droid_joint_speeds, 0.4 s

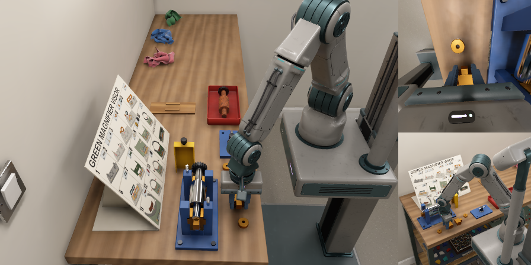R joints -53 28 -9 122 8 30 -53, 354 299 889, 0 0 -100, 100 1 0, 30. Torso joints 526. Base. Camera 431 913 1684, 4 -76 -65, -100 -4 -2

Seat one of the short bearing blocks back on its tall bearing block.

[0.00, 0.00, 0.00, 0.00, 0.00, 0.00, 0.00, 1.00, 0.000, 0.000, 0.000, 0.000]
